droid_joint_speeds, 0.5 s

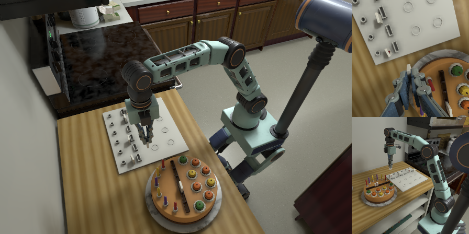R joints 0 28 14 60 -6 93 -73, 567 82 1081, 0 1 -100, -100 8 0, 6. Torso joints 229. Base. Camera 672 581 1759, -27 -61 -75, -92 39 1

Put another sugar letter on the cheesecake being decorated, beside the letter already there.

[-0.48, 0.05, 0.09, -0.11, -0.05, 0.07, 0.56, 0.97, 0.000, 0.000, 0.000, 0.000]
